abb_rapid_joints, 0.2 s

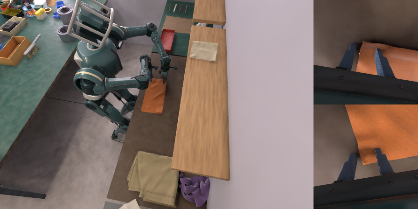R joints 79 -20 -109 81 69 -80 106, 324 171 795, 23 -4 -97, 1 -100 4, 40. L joints 73 44 -95 102 76 -74 -120, 438 176 794, 0 -5 -100, 1 -100 5, 40. Torso joints 369. Base. Camera 536 -771 1929, -9 52 -85, 99 17 0
T_ROB_R: MoveAbsJ [78.9,-20.4,-108.7,80.8,69.4,-79.8,106.2], vmax, fine, tool0;
T_ROB_R: g_MoveTo 40.1;
T_ROB_L: MoveAbsJ [73.5,43.9,-94.8,101.8,76.1,-74.0,-119.6], vmax, fine, tool0;
T_ROB_L: g_MoveTo 40.0;
Set_torso [369.1];
Set_base [0.0,0.0,0.0];

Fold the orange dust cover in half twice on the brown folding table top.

T_ROB_R: MoveAbsJ [78.6,-20.5,-109.0,80.3,69.3,-79.7,105.9], vmax, fine, tool0;
T_ROB_R: g_MoveTo 40.4;
T_ROB_L: MoveAbsJ [73.2,43.8,-94.9,101.4,76.0,-73.7,-119.8], vmax, fine, tool0;
Set_base [0.0,-0.2,0.0];
